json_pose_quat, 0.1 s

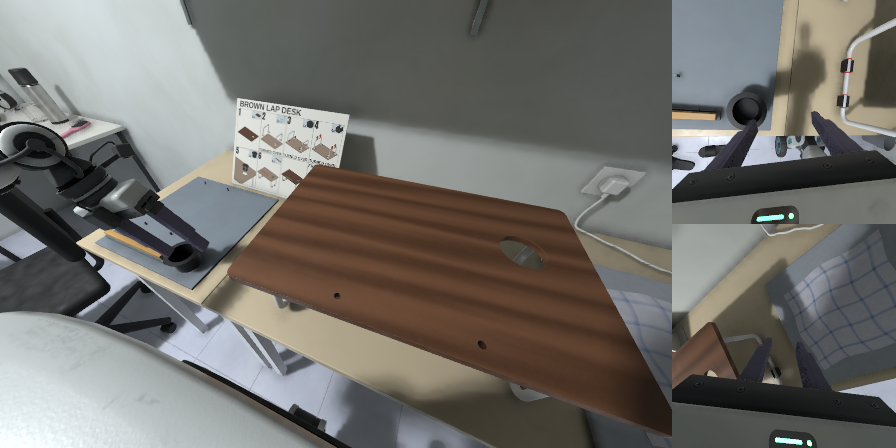R 468 -416 236, 33 24 -91, -55 -74 -39, 45. L 313 464 116, 19 -31 -93, 23 -91 35, 100. Base. Head 22 45. Camera 146 31 502, 66 27 -70, 38 -93 0
{"right": {"position": [0.468, -0.416, 0.236], "rotation": [0.171, -0.924, 0.320, -0.120], "gripper": 0.045}, "left": {"position": [0.313, 0.464, 0.116], "rotation": [0.169, 0.974, 0.134, 0.076], "gripper": 0.100}, "base": [0.000, 0.000, 0.000], "head": [0.385, 0.778]}

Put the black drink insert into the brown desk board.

{"right": {"position": [0.469, -0.427, 0.245], "rotation": [0.115, -0.935, 0.288, -0.174]}, "left": {"position": [0.313, 0.479, 0.114], "rotation": [0.130, 0.976, 0.102, 0.142]}, "head": [0.384, 0.778]}
